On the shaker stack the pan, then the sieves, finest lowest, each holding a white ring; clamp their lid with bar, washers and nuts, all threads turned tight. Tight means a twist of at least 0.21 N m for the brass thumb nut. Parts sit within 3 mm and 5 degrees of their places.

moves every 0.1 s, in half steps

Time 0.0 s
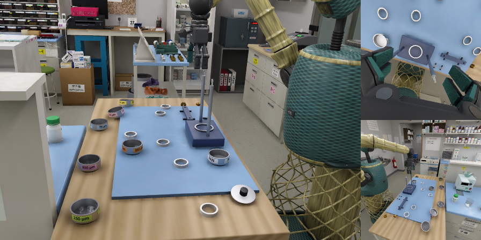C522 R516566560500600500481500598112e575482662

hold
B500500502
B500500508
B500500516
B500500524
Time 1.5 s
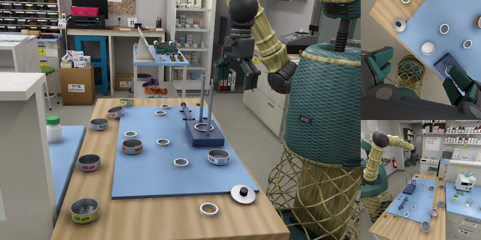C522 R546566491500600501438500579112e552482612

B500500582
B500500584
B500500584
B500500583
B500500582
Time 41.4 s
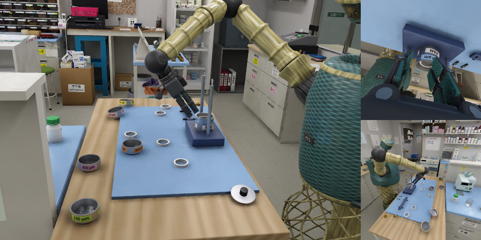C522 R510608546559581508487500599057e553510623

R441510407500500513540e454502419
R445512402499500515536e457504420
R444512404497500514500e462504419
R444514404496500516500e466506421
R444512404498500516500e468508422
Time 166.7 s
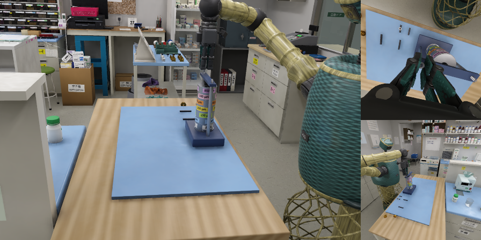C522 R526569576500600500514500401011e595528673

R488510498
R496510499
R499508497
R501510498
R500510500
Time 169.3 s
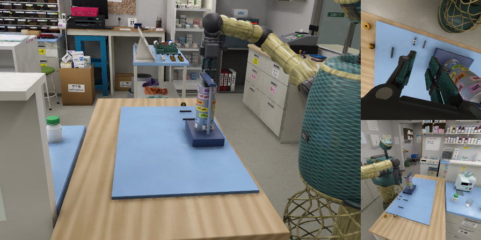C522 R533589603500600500514500401032e612551690

R508596529
R508598529
R507598526
R507596522
R506594517
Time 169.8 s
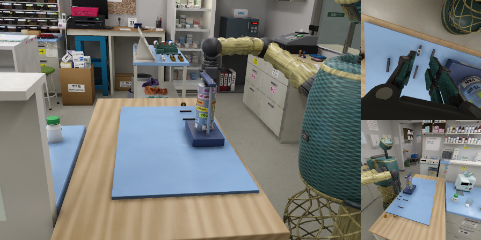C522 R535616610500600500514500401032e618566696

R504582512
R504568508
R501548503
R500532500
R500514500
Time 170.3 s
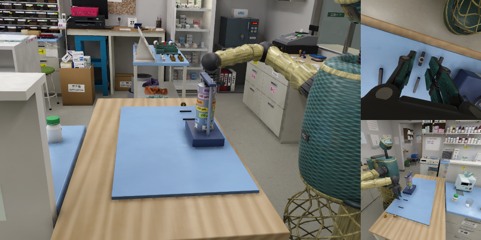C522 R536630611500600500514500401032e620572697

hold
hold
hold
R501508496502502501491
R501518496
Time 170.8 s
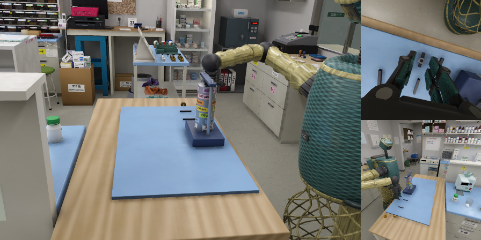C522 R536632611500600501513501401027e620572697

R501526496500500500500
R503526497
R503520499
R501512498
R501506498
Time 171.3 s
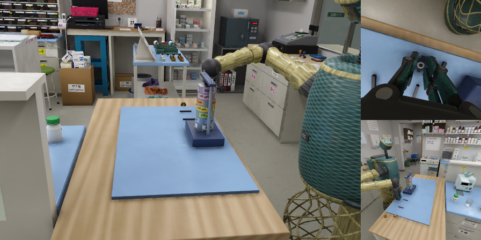C522 R536637611500600500513500401023e620573697

R501502498
hold
R501500498500500500485
hold
hold
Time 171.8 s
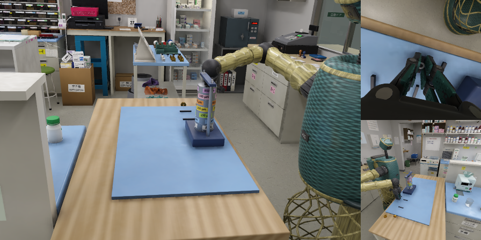C522 R536637611500600500513500401011e620574697

hold
R500496500
R500482500500500500496
R501464498
R500444494
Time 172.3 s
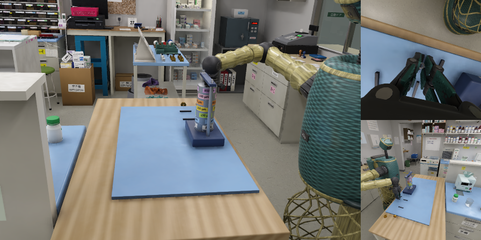C522 R536632611500600500513500401011e620573697

R502428490e493482495
R501410485e488478493
R501402481e485462490
R500400477e482452487
R500398472e478452485
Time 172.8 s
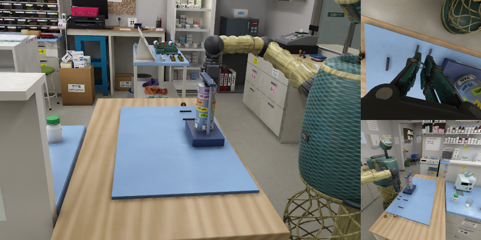C522 R536608606499600500513500401011e618565695

R500398470e477448483
R501400468
R501402468
R501404464
R502406456
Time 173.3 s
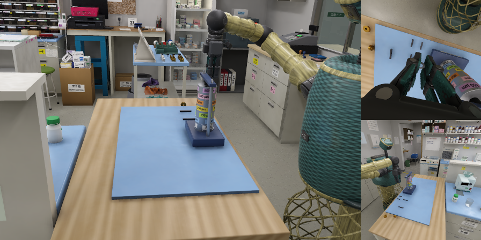C522 R537581598500600500513500401011e612550690

R501412445
R503428430
R504444416e457434454
R504466405
R502484398
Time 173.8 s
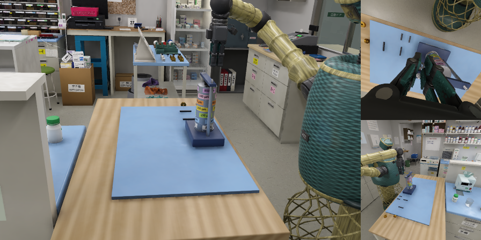C522 R537566577500600501513501401011e602531678

R501500396
R501508394
R503512396e449454438
R503510401e449460438
R503510413
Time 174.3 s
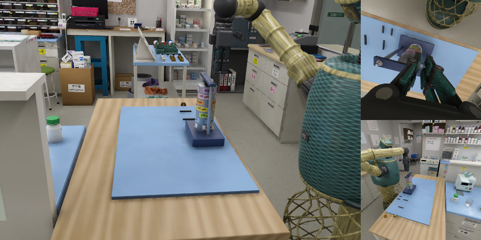C522 R538567549500600501513501401011e588516660

R501508428
R500506449
R500504466
hold
R501502496
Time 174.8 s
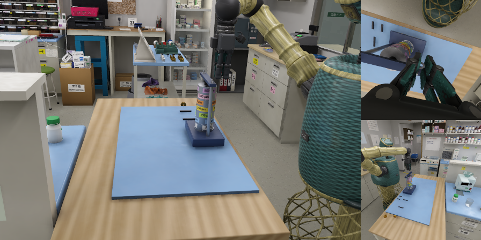C522 R538569539500600501513501401011e583510651

R500500500
hold
hold
hold
R488500498
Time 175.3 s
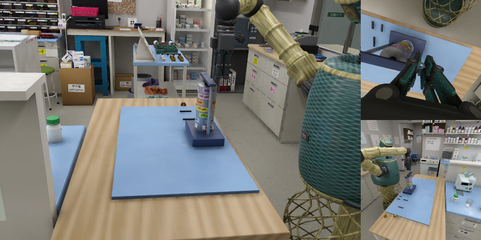C522 R538569539500600500513500401011e583510651

R475500497
R467500496
R467502496
R476506495
R486510497
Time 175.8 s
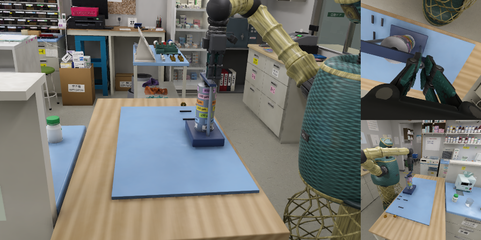C522 R531570539500600500513500401011e579510649

R494510498
R500508500e495508502
R500510500
R500512500
R501510498
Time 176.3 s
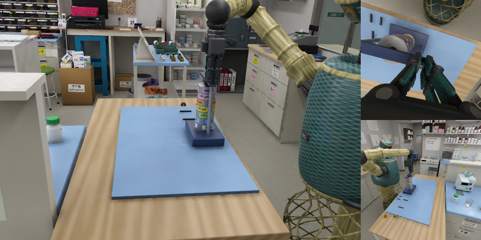C522 R530573539500600500513500401011e578512649

R501508498
R501506498
R500504500
R500502500
hold
hold
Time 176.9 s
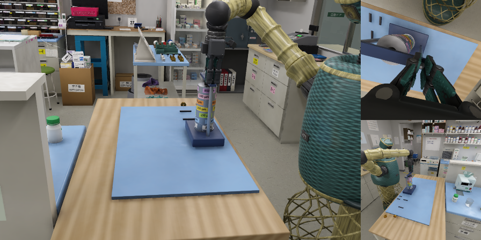C522 R530574539500600500513500401011e578512649

R501500498500500500513
R501496498
R501480498
R502466501
R501460509
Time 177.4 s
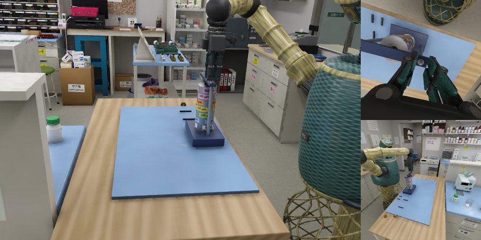C522 R530570539500600500513500401024e579511649

R499466519500500500528
R499478542
R501490565e529528549
R501496588e536542565
R498500602e544548570
